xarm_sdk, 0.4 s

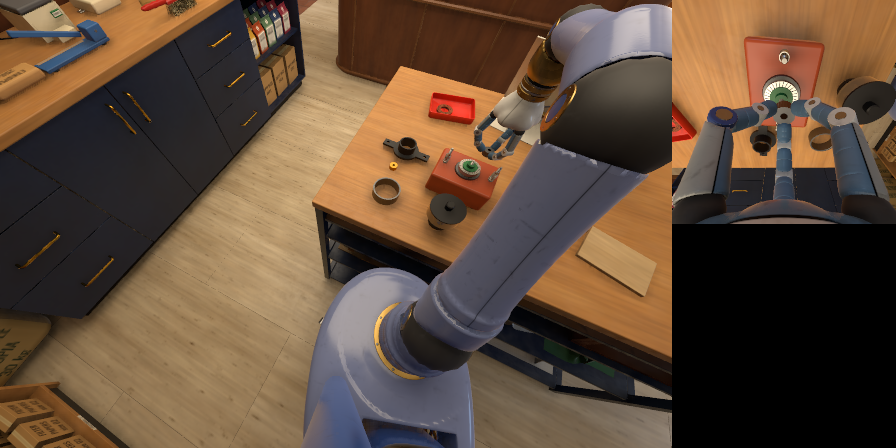R 511 -162 169, -1 0 -100, -66 75 0, 19, tips 0 -17 145, 15 9 145, -15 9 145. Base. Head 8 62. Camera 4 160 627, 47 6 -88, 14 -99 0
arm.set_servo_cartesian([511.0, -162.3, 169.1, 179.9, -0.4, -138.7])
arm.set_gripper_position(113)
arm.move_thumb(0.0, -17.2, 145.2)
arm.move_index(15.0, 8.6, 145.3)
arm.move_middle(-15.3, 9.3, 144.8)
base.move(0.0, 0.0, 0.0)
head.move(7.9, 61.9)

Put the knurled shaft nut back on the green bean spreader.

arm.set_servo_cartesian([518.9, -150.7, 162.0, 179.8, 0.3, -136.2])
arm.set_gripper_position(28)
arm.move_thumb(0.0, -11.2, 143.2)
arm.move_index(6.0, 3.7, 141.3)
arm.move_middle(-7.3, 4.3, 141.8)
base.move(0.0, -0.1, 0.0)
head.move(7.8, 61.9)
